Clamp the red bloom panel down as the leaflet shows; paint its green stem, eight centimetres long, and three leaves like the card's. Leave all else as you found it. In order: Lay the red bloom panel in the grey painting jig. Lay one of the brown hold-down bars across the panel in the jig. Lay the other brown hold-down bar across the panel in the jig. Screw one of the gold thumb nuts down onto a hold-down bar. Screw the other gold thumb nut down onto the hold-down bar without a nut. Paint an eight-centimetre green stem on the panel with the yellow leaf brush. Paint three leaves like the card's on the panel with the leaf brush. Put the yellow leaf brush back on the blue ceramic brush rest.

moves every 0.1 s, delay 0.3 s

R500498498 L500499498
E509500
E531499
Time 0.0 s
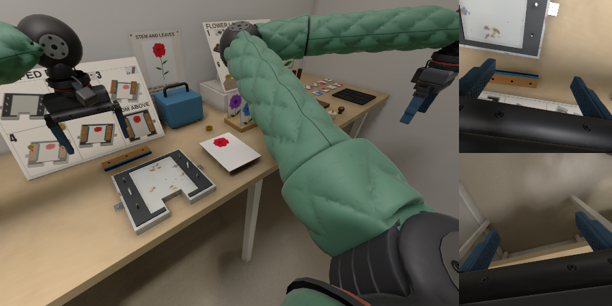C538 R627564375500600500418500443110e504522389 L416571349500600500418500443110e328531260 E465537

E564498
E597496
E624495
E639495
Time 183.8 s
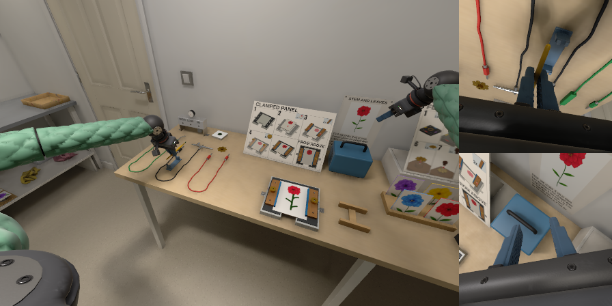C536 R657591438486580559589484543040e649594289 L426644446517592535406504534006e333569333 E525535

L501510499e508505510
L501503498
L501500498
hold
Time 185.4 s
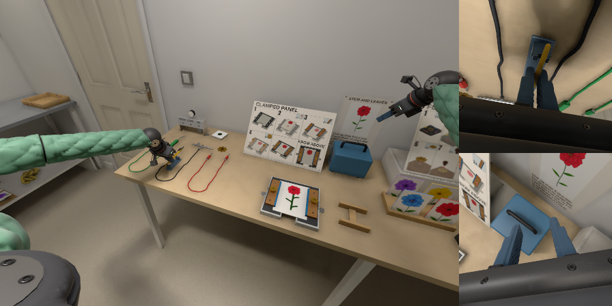C536 R657591438486580559589484543040e649594289 L420658451515590541407500536006e333571334 E525535

L501503498
L500502498
L500501499
hold
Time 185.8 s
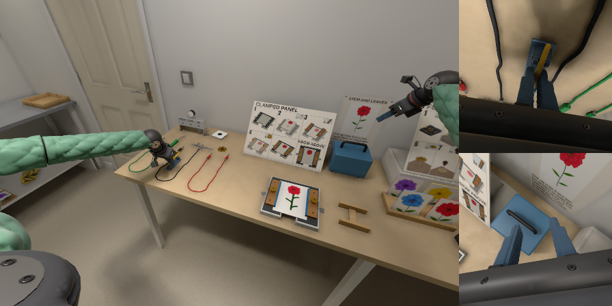C536 R657591438486580559589484543040e649594289 L420660451516590541407500536006e334571334 E525535

hold
hold
L501498499500500500524
hold
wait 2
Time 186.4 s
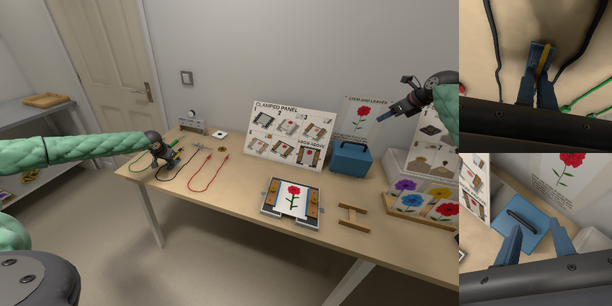C536 R657591438486580559589484543040e649594289 L420661451515590541407500536006e334572334 E525535

hold
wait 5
L501496498
hold
L500492498
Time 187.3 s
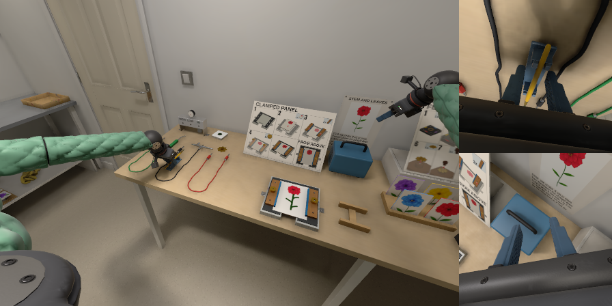C536 R657591438486580559589484543040e649594289 L420661451516590541407500536030e334572335 E525535

L499486498
L499478497
L500472496
L499467493
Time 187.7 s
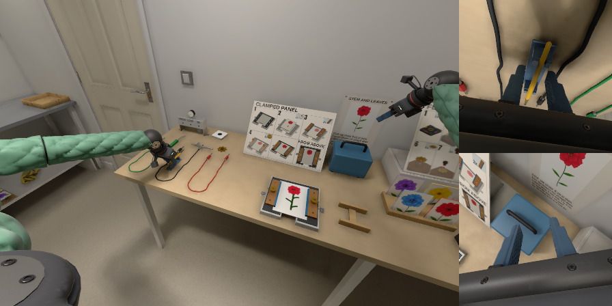C536 R657591438486580559589484543040e649594289 L420660450515590541407500536030e334571334 E525535

L496466488
L493467482
L491467475
L490468471
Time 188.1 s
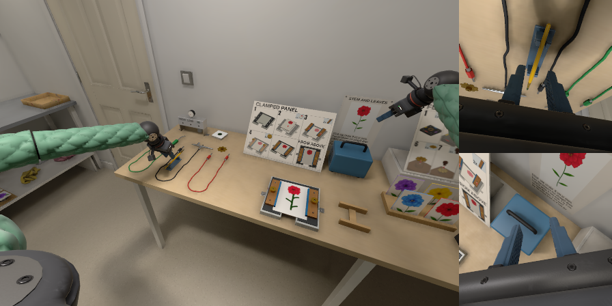C536 R657591438486580559589484543040e649594289 L419648448515590541407500536030e331568332 E525535

L489470471
L491475475
L494482482
L496489489
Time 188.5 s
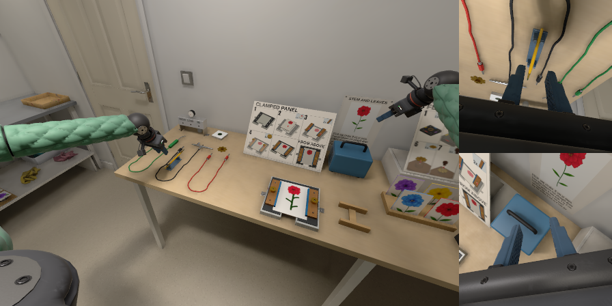C536 R657591438486580559589484543040e650594289 L415635438515590541407500536030e325561323 E525535

hold
hold
hold
hold
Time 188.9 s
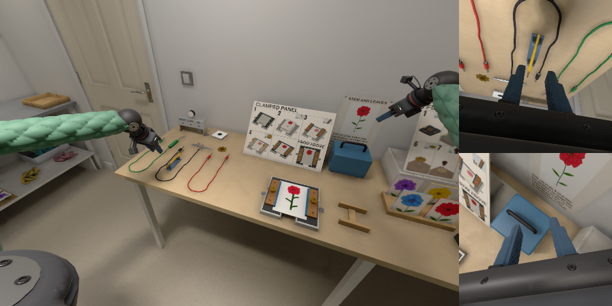C536 R657591439486580559589484543040e649594290 L413629432515590541407500536030e321556316 E525535

hold
hold
L500497498
hold
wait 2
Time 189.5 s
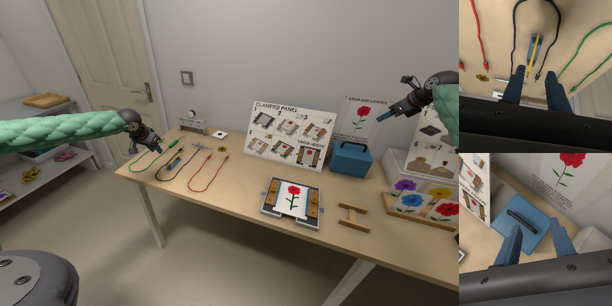C536 R657591439486580559589484543040e649594289 L413629432516590541407500536030e321556315 E525535

hold
hold
hold
hold
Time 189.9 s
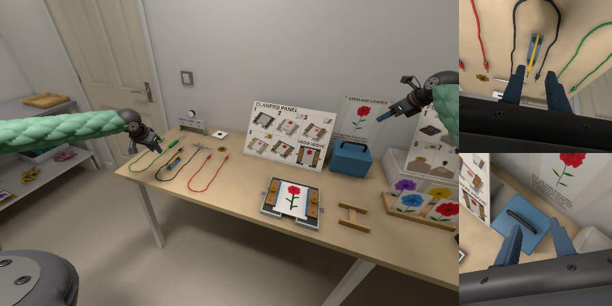C536 R657591439486580559589484543040e649594289 L413629432516590541407500536030e321556315 E525535

hold
hold
hold
